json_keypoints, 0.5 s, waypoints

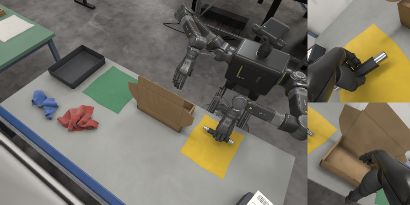R 407 -298 1030, 0 0 -100, 100 0 0, 96, tips 15 -12 123, 21 106 124, 4 106 125, -13 107 122, -28 104 102. L 523 -8 886, 0 0 -100, -100 1 0, 20, tips 15 -30 124, 21 -65 125, 5 -65 125, -12 -67 121, -28 -62 109. Base. Camera 1171 -32 1883, -51 -31 -80, -55 83 3
{"right": {"points": [407.5, -298.4, 1150.2, 349.2, -298.1, 1030.4, 465.2, -298.2, 1030.1], "thumb": [14.9, -12.0, 123.1], "index": [21.1, 105.6, 124.2], "middle": [3.9, 106.3, 125.3], "ring": [-12.5, 106.7, 121.6], "little": [-28.2, 104.3, 102.2]}, "left": {"points": [523.5, -8.9, 1005.8, 503.5, -8.1, 885.8, 543.3, -8.6, 885.8], "thumb": [15.3, -30.2, 123.5], "index": [21.5, -64.8, 125.1], "middle": [4.6, -65.1, 125.2], "ring": [-12.1, -67.1, 121.3], "little": [-27.7, -61.9, 109.4]}, "base": [0.0, 0.0, 0.000]}

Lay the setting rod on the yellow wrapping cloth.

{"right": {"points": [407.2, -298.2, 1150.6, 348.9, -298.0, 1030.7, 464.9, -298.1, 1030.4]}, "left": {"points": [522.8, -9.3, 998.6, 509.9, -8.9, 878.6, 535.0, -9.0, 878.5], "thumb": [15.7, -56.5, 113.4], "index": [20.5, -47.9, 119.5], "middle": [4.8, -55.3, 121.3], "ring": [-11.8, -62.9, 120.2], "little": [-27.6, -62.5, 109.4]}, "base": [0.2, 0.0, 0.000]}
